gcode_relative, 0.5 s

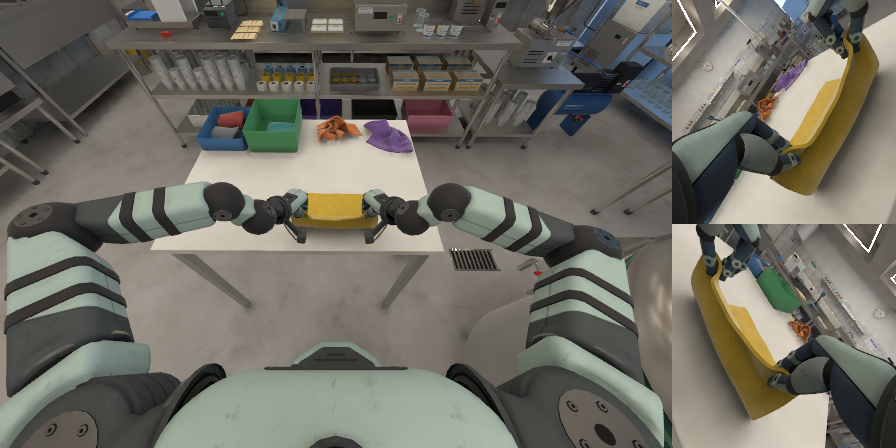R 506 -87 902, 22 11 -97, 90 36 25, 0, tips 13 32 106, 18 44 106, 3 41 106, -10 38 102. L 507 90 903, 23 -10 -97, -90 37 -25, 0, tips 11 -29 105, 14 -42 105, 3 -41 106, -11 -38 102. Base. Head 0 56. Camera 126 0 1412, 56 0 -83, 0 -100 0

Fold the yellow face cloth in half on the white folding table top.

T1 G91 G1 X43.3 Y-0.7 Z2.0 A-5.4 B13.0 C-4.8 S0.0
T2 G91 G1 X46.7 Y0.1 Z2.4 A5.7 B12.8 C4.7 S0.0
